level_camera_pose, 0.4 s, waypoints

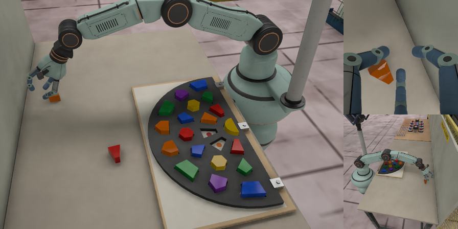R -453 677 835, -55 82 -12, -63 -33 70, 43, tips 0 -29 147, 25 15 147, -26 15 146. Base. Camera 742, 2 69 73, 100 -2 0
R387669459445582488437467570043t500500500i500500500m500500500 B500500500

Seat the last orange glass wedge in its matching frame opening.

R383671459442581488443471577044t500499500
